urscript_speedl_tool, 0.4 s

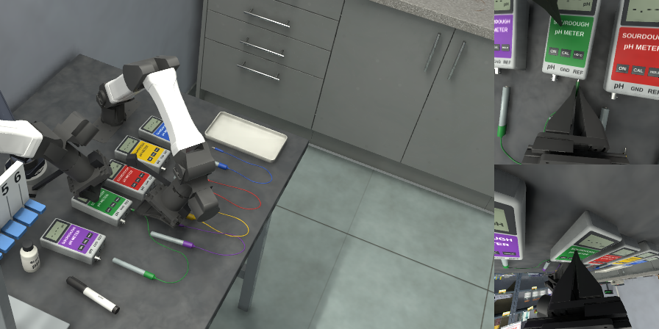R -223 1172 1011, 55 82 19, -34 0 94, 0. L -118 1196 1009, -48 88 -3, 40 26 88, 5. Camera 1215, 9 71 70, 99 -12 0

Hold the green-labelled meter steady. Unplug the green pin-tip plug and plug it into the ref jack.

speedl(in_tool([0.001, 0.001, -0.001, 0.00, 0.00, 0.00]), a=5) # right
rq_move(255) # right
speedl(in_tool([0.012, 0.000, 0.005, -0.02, 0.00, -0.03]), a=5) # left
rq_move(255) # left
